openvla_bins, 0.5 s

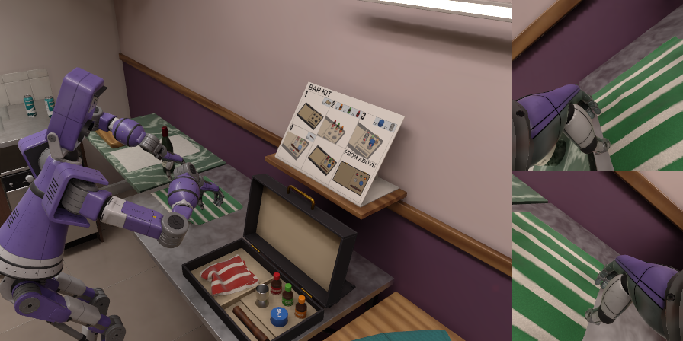R -199 143 1836, 1 88 48, 80 -29 52, 50, tips 15 14 124, 21 80 125, 4 79 125, -13 79 122. L -376 24 2055, 1 87 49, -81 29 -50, 50, tips 15 -14 124, 21 -79 126, 4 -79 125, -12 -80 122. Base. Camera 1077, 0 -88 -48

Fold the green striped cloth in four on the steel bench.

130 127 130 128 129 132 134 128 128 128 128 128 128 128 128 128 128 128 128 130 128 128 126 127 129 134 128 128 128 128 128 128 128 128 128 128 128 128 128 128 128
